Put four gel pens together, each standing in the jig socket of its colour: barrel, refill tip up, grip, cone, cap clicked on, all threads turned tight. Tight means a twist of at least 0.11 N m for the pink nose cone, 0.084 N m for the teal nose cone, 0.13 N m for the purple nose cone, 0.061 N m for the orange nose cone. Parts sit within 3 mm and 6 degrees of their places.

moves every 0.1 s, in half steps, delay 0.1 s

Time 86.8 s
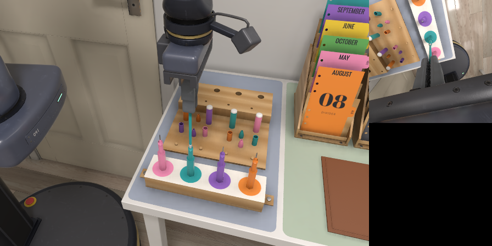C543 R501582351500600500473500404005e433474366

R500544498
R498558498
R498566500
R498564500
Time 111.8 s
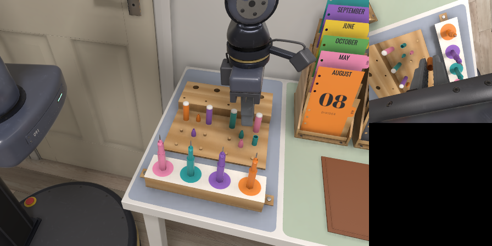C543 R529595356511599497473500404012e453488367

R505500441497500492500
R502520463497500494500
R501530482497500494500
R499526496
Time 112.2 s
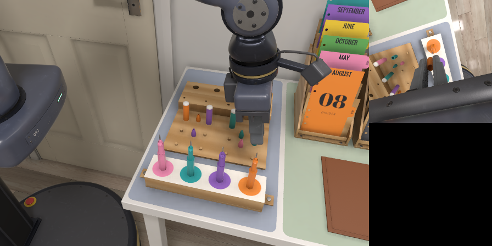C543 R530595344517598496473501404012e452488362

R498516500
R498508500
hold
hold
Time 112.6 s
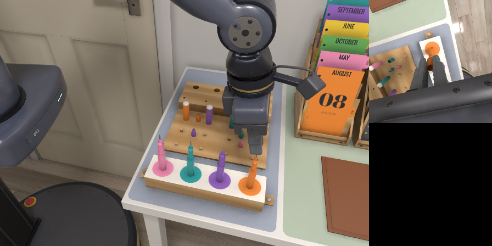C543 R530599343519598495473500404012e454489361

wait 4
R498506500
R498516500
R498522500
R498522500
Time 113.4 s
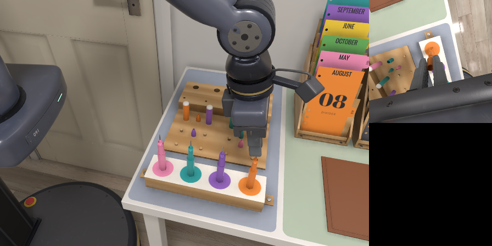C543 R530601343519598495473500404012e455490361

R498518500
R498512500
hold
R500500498
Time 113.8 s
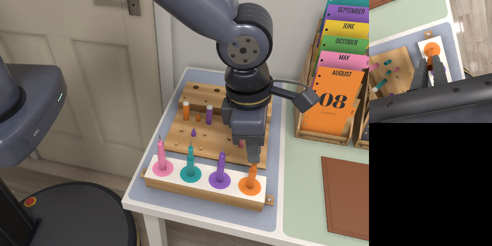C543 R530605343519598495473500404012e457492361

R502500498
R504500497
R504498497
R504498497
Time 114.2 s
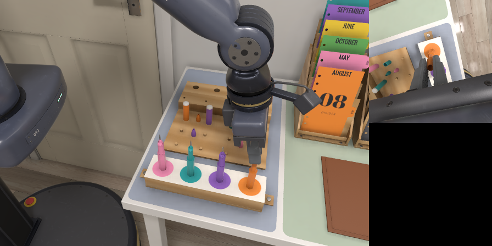C543 R531605343519598495473500404012e457492361

R502500500500500502500
R500502500503500506500
R498504500504500514500
R496506501505500521500
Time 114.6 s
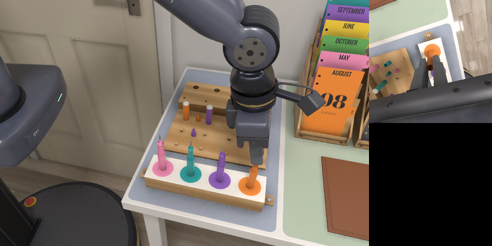C543 R532605343516599496473500404012e458494360

R496512501506500523500
R496516501507500519500
R496520501504500510500
R496520499
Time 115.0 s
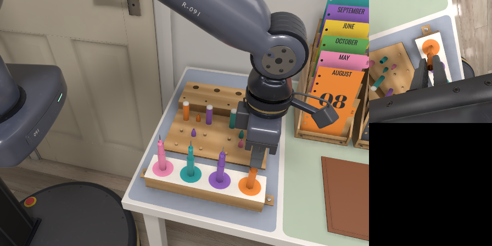C543 R531608343501600500473500404012e463500359

R498518500500500500500
R498514500
R498508500
R498502498500500500510
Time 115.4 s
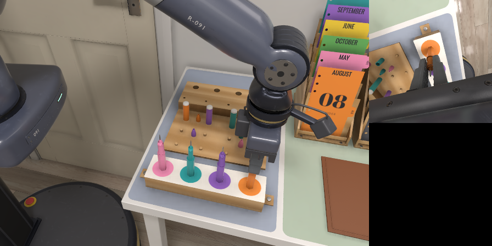C543 R531612343499600501473500404012e465503358

hold
R498500500
hold
hold
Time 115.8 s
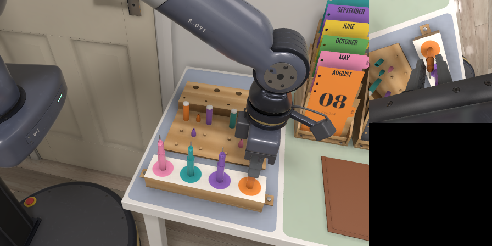C543 R531613343499600501473500404022e466503358

hold
R498480500
R498458500
R498430500
R500410502
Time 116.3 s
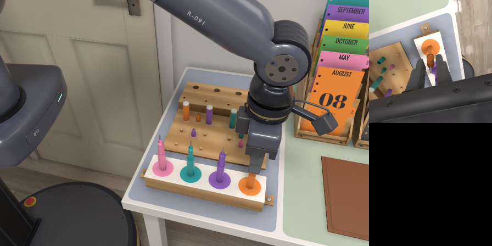C543 R531609343499600501473500404022e464501359

R504400515
R508408535
R514442565
R522478586
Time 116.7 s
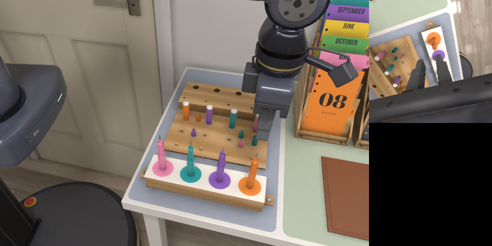C543 R532589347499600501473500404022e458493362

R526512597
R524536589
R521558582
R517574568
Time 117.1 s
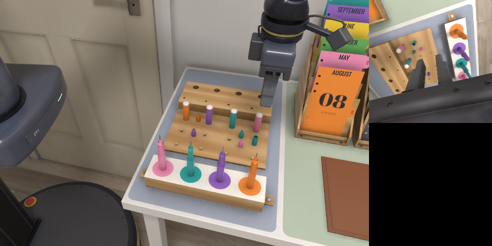C543 R538590366499600500473500404022e461495371

R512584547
R505588530
R500584514
R499576504
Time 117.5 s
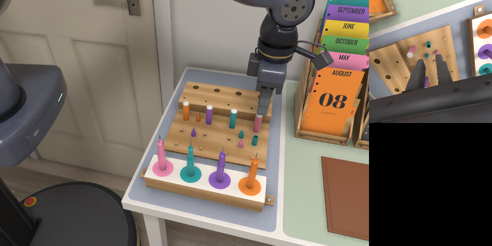C543 R541608378499600500473500404022e469505377

R500560498
R498548498
R498530498
R498520500
